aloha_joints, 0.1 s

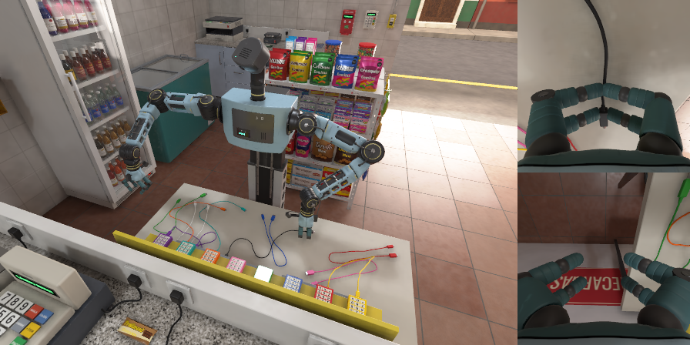R joints 70 94 -97 101 84 -60 -83, 368 -511 111, 8 -2 -100, -2 100 -2, 47, tips 19 -32 115, 19 32 115, -19 32 115, -19 -31 115. L joints 22 81 -72 127 48 -59 69, 262 307 16, 0 0 -100, -98 -22 0, 0, tips 19 4 108, 19 -6 108, -19 -11 107, -19 10 107. Torso joints 784. Base. Camera 1125 406 1013, -75 -28 -61, -35 94 0
[0.375, 1.414, -1.252, 2.211, 0.837, -1.021, 1.204, 0.00, 0.019, 0.004, 0.108, 0.019, -0.006, 0.108, -0.019, -0.011, 0.107, -0.019, 0.010, 0.107, 1.227, 1.648, -1.686, 1.755, 1.475, -1.039, -1.452, 0.42, 0.019, -0.032, 0.115, 0.019, 0.032, 0.115, -0.019, 0.032, 0.115, -0.019, -0.031, 0.115, 0.784, 0.000, 0.000, 0.000]

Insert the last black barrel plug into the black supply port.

[0.510, 1.434, -1.155, 2.311, 1.024, -1.196, 0.857, 0.00, 0.019, -0.011, 0.094, 0.019, 0.015, 0.084, -0.019, 0.011, 0.084, -0.019, -0.011, 0.084, 1.227, 1.647, -1.686, 1.754, 1.475, -1.039, -1.452, 0.42, 0.019, -0.032, 0.115, 0.019, 0.032, 0.115, -0.019, 0.031, 0.115, -0.019, -0.031, 0.115, 0.784, 0.000, 0.000, 0.000]
